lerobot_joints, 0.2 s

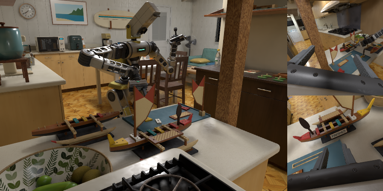R joints 78 86 -106 135 13 -78 -76, 404 -410 918, 66 -47 -59, -58 -81 0, 38. L joints 19 39 45 138 -68 85 -27, 310 238 1211, 57 -82 -7, -77 -50 -38, 110. Torso joints 397. Base. Camera 1042 -1322 1276, -54 79 -29, 82 57 0
{"right_j1.pos": 78.4, "right_j2.pos": 85.9, "right_j3.pos": -105.7, "right_j4.pos": 135.5, "right_j5.pos": 13.4, "right_j6.pos": -78.3, "right_j7.pos": -75.8, "right_grip.pos": 35, "left_j1.pos": 18.9, "left_j2.pos": 38.5, "left_j3.pos": 45.5, "left_j4.pos": 138.1, "left_j5.pos": -68.4, "left_j6.pos": 84.5, "left_j7.pos": -27.1, "left_grip.pos": 100, "t1.pos": 397.1, "forward.pos": 0.0, "left.pos": 0.0, "turn_left.pos": 0.0}

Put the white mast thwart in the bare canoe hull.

{"right_j1.pos": 76.7, "right_j2.pos": 71.2, "right_j3.pos": -104.4, "right_j4.pos": 131.7, "right_j5.pos": 15.5, "right_j6.pos": -90.2, "right_j7.pos": -68.8, "right_grip.pos": 35, "left_j1.pos": 18.9, "left_j2.pos": 38.5, "left_j3.pos": 45.5, "left_j4.pos": 138.1, "left_j5.pos": -68.4, "left_j6.pos": 84.5, "left_j7.pos": -27.2, "left_grip.pos": 100, "t1.pos": 397.1, "forward.pos": 0.0, "left.pos": 0.0, "turn_left.pos": 0.0}
